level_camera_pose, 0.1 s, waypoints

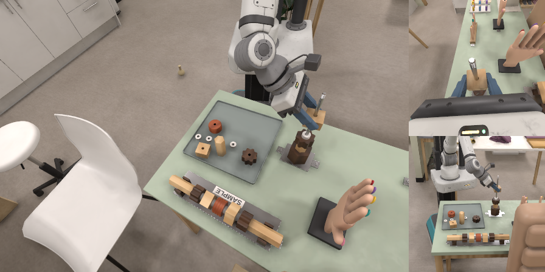R 209 451 341, 64 71 -30, -42 0 -91, 42. Camera 656, -12 82 57, 99 14 0
R552613335564571470458500409042

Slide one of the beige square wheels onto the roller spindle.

R552625336564571470458500409032
